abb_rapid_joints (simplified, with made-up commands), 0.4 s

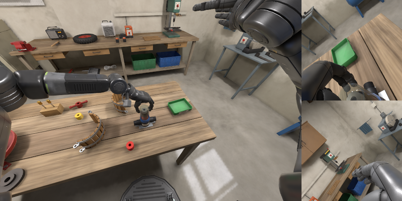R joints 98 52 -52 125 -147 92 -36, 512 -222 566, 87 49 -10, 49 -87 3, 96, tips 15 -12 123, 21 106 124, 4 106 125, -13 107 122, -28 104 102. L joints 106 28 -113 99 107 -35 -12, 464 -1 143, 0 0 -100, -27 96 0, 47, tips 15 -15 124, 24 -76 125, 6 -77 125, -10 -41 57, -22 -40 52. Torso joints 272. Base. Head -4 42. Camera 104 -8 584, 70 -6 -72, -8 -100 0
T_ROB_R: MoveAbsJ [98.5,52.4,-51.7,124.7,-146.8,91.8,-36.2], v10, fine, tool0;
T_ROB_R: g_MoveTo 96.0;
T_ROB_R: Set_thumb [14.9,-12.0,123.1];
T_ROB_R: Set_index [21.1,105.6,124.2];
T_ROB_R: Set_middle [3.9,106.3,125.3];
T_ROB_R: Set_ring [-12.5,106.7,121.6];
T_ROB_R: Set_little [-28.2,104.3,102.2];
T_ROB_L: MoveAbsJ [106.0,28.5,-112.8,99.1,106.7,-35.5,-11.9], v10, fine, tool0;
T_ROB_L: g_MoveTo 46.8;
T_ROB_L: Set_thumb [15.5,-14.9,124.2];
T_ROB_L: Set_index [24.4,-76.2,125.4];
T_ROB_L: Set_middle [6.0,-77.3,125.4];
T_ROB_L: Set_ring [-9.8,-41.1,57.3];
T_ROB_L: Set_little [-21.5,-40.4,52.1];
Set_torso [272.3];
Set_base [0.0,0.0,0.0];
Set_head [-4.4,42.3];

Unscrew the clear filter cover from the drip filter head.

T_ROB_R: MoveAbsJ [98.5,52.3,-51.7,124.8,-146.9,92.0,-36.2], v10, fine, tool0;
T_ROB_L: MoveAbsJ [110.7,26.7,-116.9,109.2,69.1,-38.7,50.2], v150, fine, tool0;
T_ROB_L: g_MoveTo 32.2;
T_ROB_L: Set_thumb [18.6,-43.8,117.3];
T_ROB_L: Set_index [22.1,-61.4,122.5];
T_ROB_L: Set_middle [6.0,-60.9,120.3];
T_ROB_L: Set_ring [-10.6,-41.7,56.7];
T_ROB_L: Set_little [-21.7,-41.9,50.7];
Set_base [-0.1,0.1,0.0];
